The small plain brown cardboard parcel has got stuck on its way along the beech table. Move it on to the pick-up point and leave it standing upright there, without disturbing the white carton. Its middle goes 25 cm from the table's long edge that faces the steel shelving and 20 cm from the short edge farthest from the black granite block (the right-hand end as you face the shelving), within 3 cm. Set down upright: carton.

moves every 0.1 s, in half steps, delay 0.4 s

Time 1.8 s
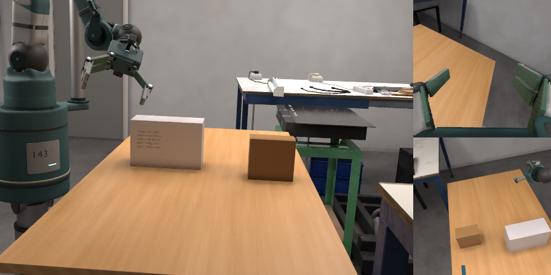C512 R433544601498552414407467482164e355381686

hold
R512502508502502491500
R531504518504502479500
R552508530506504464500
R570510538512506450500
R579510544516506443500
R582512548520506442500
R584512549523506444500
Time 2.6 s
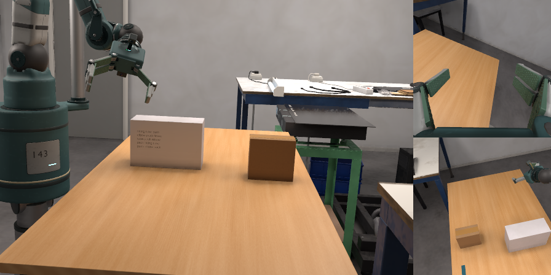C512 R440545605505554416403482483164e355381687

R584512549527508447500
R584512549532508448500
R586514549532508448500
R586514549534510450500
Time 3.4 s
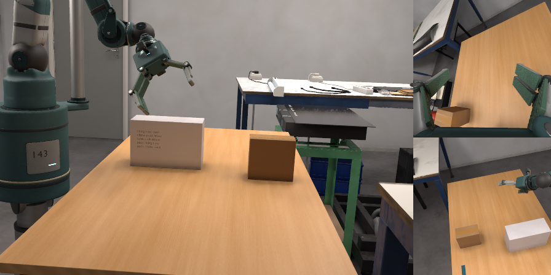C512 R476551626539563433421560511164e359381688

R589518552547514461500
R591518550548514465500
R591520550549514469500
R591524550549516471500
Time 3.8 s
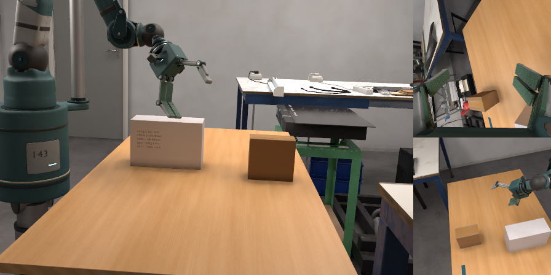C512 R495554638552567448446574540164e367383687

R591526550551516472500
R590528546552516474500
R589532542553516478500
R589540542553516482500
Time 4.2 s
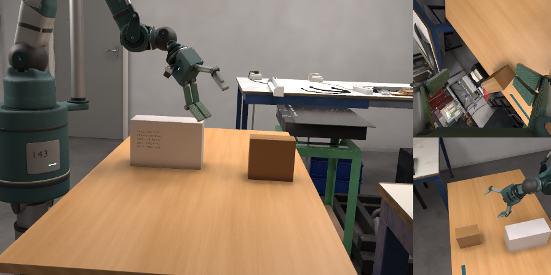C512 R515559649562569463471564571164e380386686

R586546539553518482500
R574548531548516485500
R560546520541512491500
R539540510530508496500
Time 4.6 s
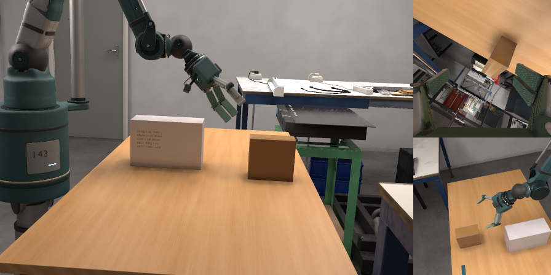C512 R534567659569569480493534594164e397392684

R523530503520506498500
R510516500512504497500
hold
hold
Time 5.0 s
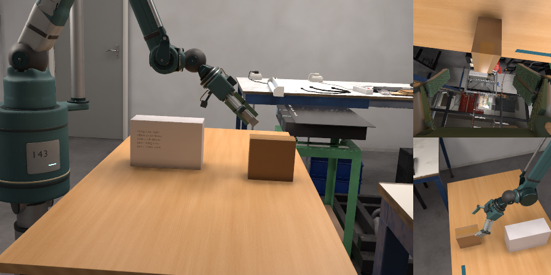C512 R548577664573568492506505600164e413400681

hold
R504506501
R518530500
R533556499500500500462
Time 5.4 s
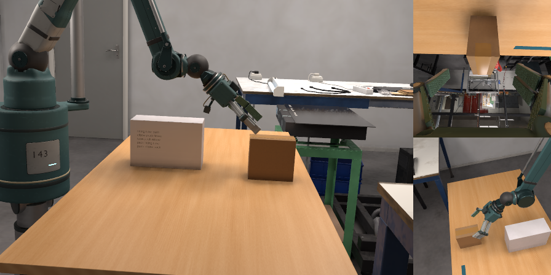C512 R549579664574567494508500600164e416402679

R542572497
R542574497
R536560496
R524540497501500504460
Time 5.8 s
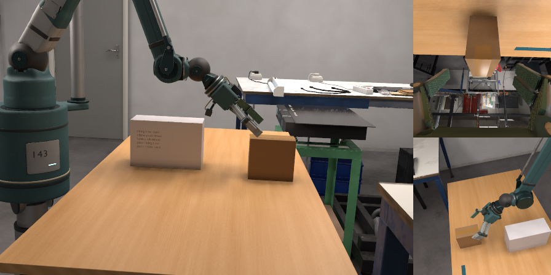C512 R553585664574567494508500600164e424407679

R510520500501500504460
R504508499500500502460
hold
R500500500
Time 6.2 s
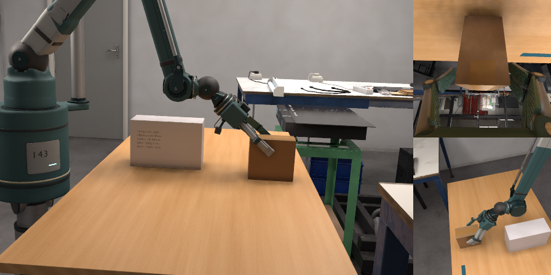C512 R560598664574567494508500600118e438418677

hold
hold
R500484498
R499466494
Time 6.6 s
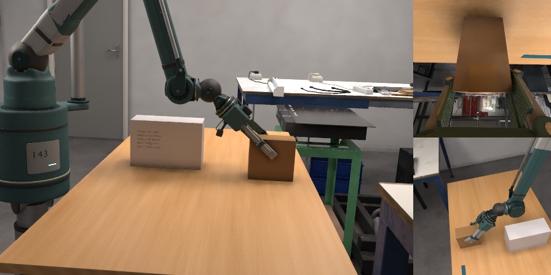C512 R561599664574567495507500600082e438419677

R495452489
R494452483
R495468489
hold
hold
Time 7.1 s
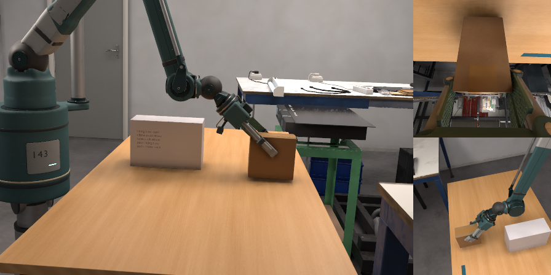C512 R561595663573568495508500600082e433414677

hold
R492492473
R484486444
R476484419
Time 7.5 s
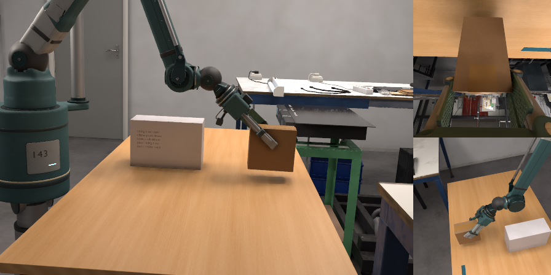C512 R560590661574567495508500600082e430411676

R473488406
R471492396
R471492396
R471494396
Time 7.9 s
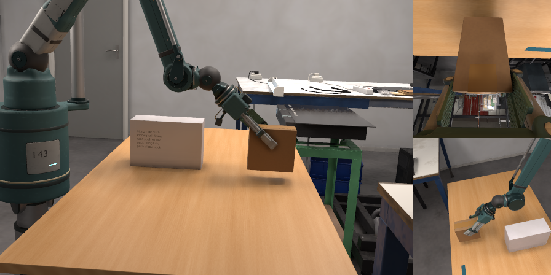C512 R558588653573568495507499600082e426410671

R472496398
R472496398
R472496398
R472498398
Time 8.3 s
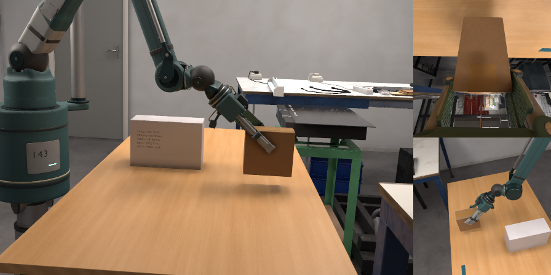C512 R552586630574567496507499600082e422409659

R474500397
R472500398
R472500398
R472500398
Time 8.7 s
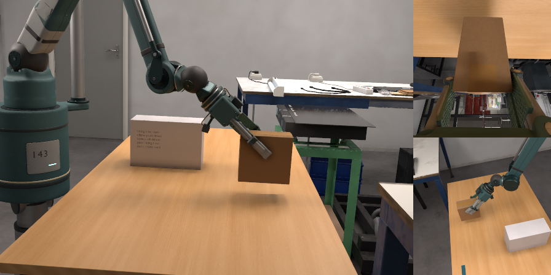C512 R546585607574567496507499600082e418410647

R472502398
R472504398
R472504398
R472504398
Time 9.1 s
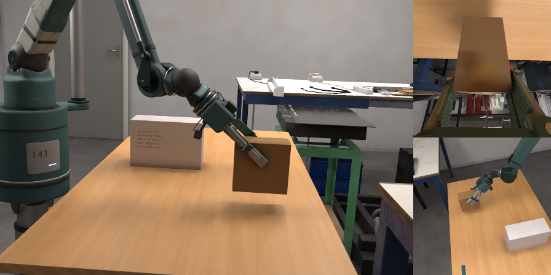C512 R540586584574567496507499600082e414412635

R472508398
R472512398
R472514400
R475520413
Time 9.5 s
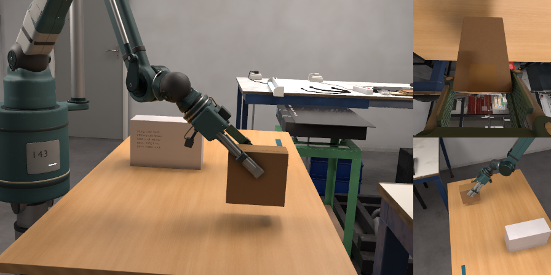C512 R534587561574568496507499600082e411416624

R479524431
R488528454
R492530473
R497526488
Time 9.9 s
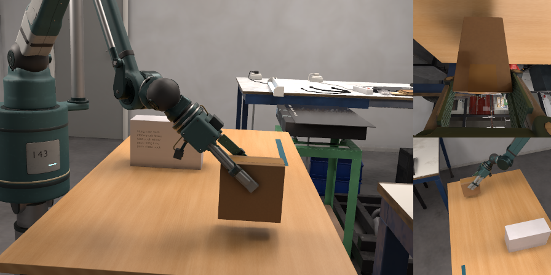C512 R528590539574568496507499600082e408423612

R498518498
R498514502
R498508500
R500502500
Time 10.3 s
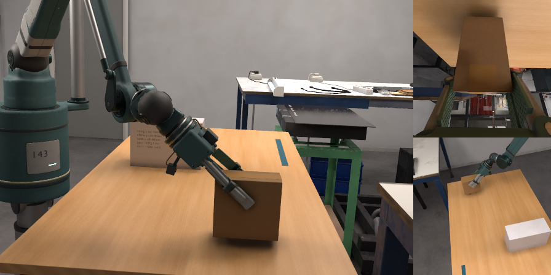C512 R526597529574567495507500600082e410428606

hold
hold
R500502500500500500535
hold
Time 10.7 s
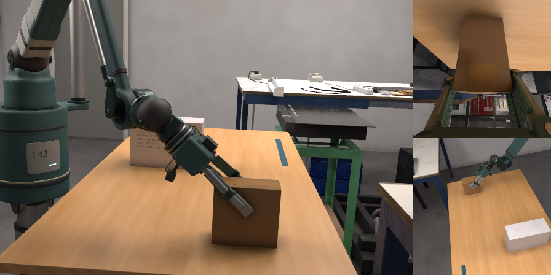C512 R526599529574567494508500600082e410430605

hold
hold
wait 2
R496496501500500500540
R476476503500500500540
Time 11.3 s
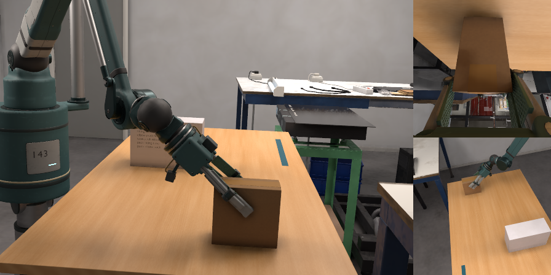C512 R526600529574567495508500600102e411430605

R452454504500500500535
R434436506
R428430506
R424424506
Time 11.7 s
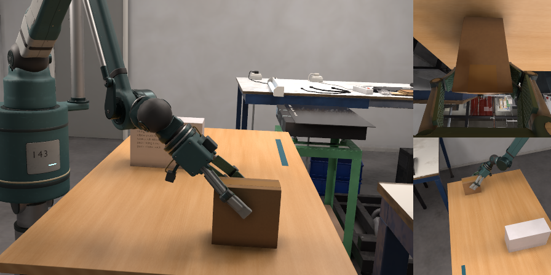C512 R525599530574567495508500600139e409428606

R426422506
R428420507
R431422505
R444432504
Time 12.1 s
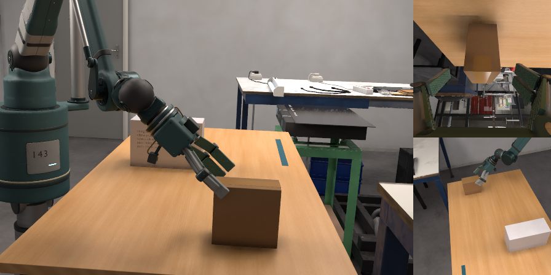C512 R510584531573568494508500600164e395414613

R456448503
R478472501
R494492499
hold
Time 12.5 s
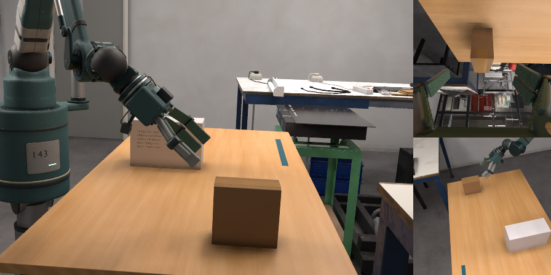C512 R494567532573568495508500600164e382402624

hold
hold
hold
hold
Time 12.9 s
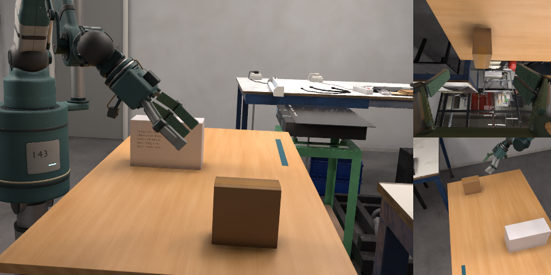C512 R490562532574568495508500600164e379400626

hold
hold
hold
hold
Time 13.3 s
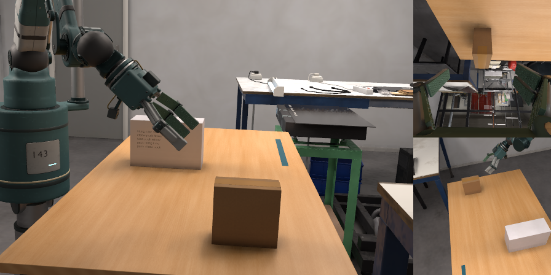C512 R490562532574567495508500600164e379400626

hold
hold
hold
hold
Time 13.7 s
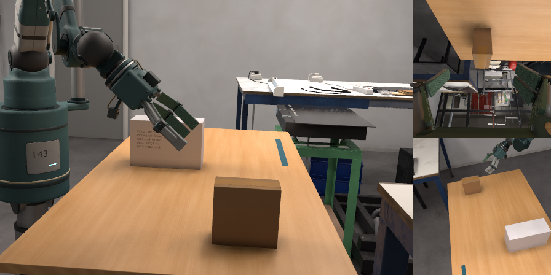C512 R490562532574567495508500600164e379400626

done
